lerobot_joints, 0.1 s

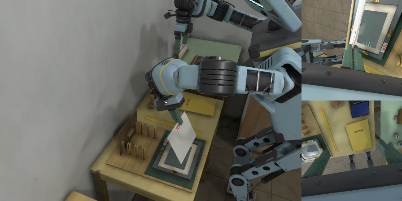R joints 129 8 -76 78 -81 108 -107, 503 2 1097, 0 0 -100, 0 -100 0, 110. L joints -28 132 38 103 125 -88 120, 399 345 930, -50 5 -86, 86 -7 -50, 1. Torso joints 399. Base. Camera 228 1082 1588, 30 -75 -59, -93 -37 0
{"right_j1.pos": 129.4, "right_j2.pos": 7.8, "right_j3.pos": -75.6, "right_j4.pos": 78.2, "right_j5.pos": -81.3, "right_j6.pos": 107.9, "right_j7.pos": -106.8, "right_grip.pos": 100, "left_j1.pos": -27.6, "left_j2.pos": 131.6, "left_j3.pos": 37.6, "left_j4.pos": 103.3, "left_j5.pos": 124.7, "left_j6.pos": -88.2, "left_j7.pos": 120.5, "left_grip.pos": 1, "t1.pos": 398.6, "forward.pos": 0.0, "left.pos": 0.0, "turn_left.pos": 0.0}

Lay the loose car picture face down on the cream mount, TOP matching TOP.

{"right_j1.pos": 129.4, "right_j2.pos": 7.8, "right_j3.pos": -75.6, "right_j4.pos": 78.3, "right_j5.pos": -81.2, "right_j6.pos": 107.9, "right_j7.pos": -106.7, "right_grip.pos": 100, "left_j1.pos": -33.9, "left_j2.pos": 135.0, "left_j3.pos": 36.3, "left_j4.pos": 98.7, "left_j5.pos": 126.5, "left_j6.pos": -86.6, "left_j7.pos": 121.5, "left_grip.pos": 0, "t1.pos": 398.7, "forward.pos": 0.0, "left.pos": 0.1, "turn_left.pos": 0.0}
